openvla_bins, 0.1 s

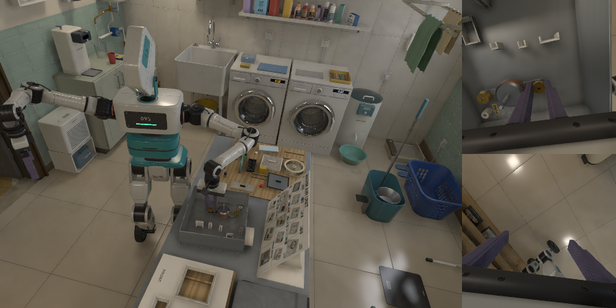R -834 54 1202, -7 79 61, -58 -53 62, 128. L -97 265 1392, -7 79 61, -98 -17 11, 25. Base. Camera 1105, 7 -79 -61

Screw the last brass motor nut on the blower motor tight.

128 128 128 128 128 128 255 128 128 128 125 164 155 0 128 128 128
